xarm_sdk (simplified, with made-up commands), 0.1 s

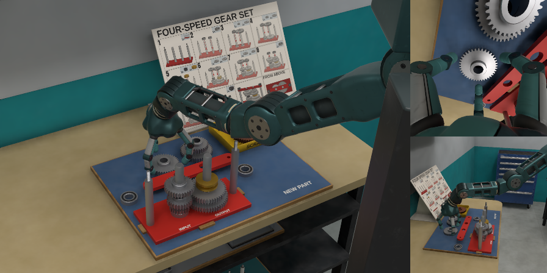R 469 446 38, 0 0 -100, -86 -50 0, 90, tips 0 -53 152, 46 26 152, -46 27 152. Base. Camera -778 336 989, 82 0 -58, 2 -100 2
arm.set_servo_cartesian([469.3, 446.3, 38.1, 179.7, -0.1, -59.8])
arm.set_gripper_position(515)
arm.move_thumb(0.0, -53.2, 151.9)
arm.move_index(45.7, 26.4, 152.1)
arm.move_middle(-46.1, 26.6, 152.0)
base.move(0.0, 0.0, 0.0)

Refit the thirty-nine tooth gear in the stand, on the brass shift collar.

arm.set_servo_cartesian([468.6, 445.8, 27.0, 179.9, -0.1, -59.8])
arm.set_gripper_position(391)
arm.move_thumb(0.0, -40.2, 151.9)
arm.move_index(34.7, 20.4, 152.1)
arm.move_middle(-35.1, 20.6, 152.0)
